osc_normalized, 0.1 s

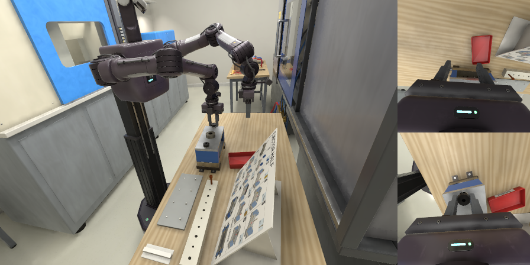R 399 99 149, 0 0 -100, 100 9 0, 29. L 589 106 238, 0 0 -100, 25 -97 0, 62. Base. Camera 806 -739 624, -45 75 -49, 88 47 -10

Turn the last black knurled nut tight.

[0.000, 0.000, 0.000, 0.004, 0.002, -0.333, 0.58, 0.000, 0.000, 0.000, 0.000, 0.000, 0.000, -0.12, 0.000, 0.000, 0.000]
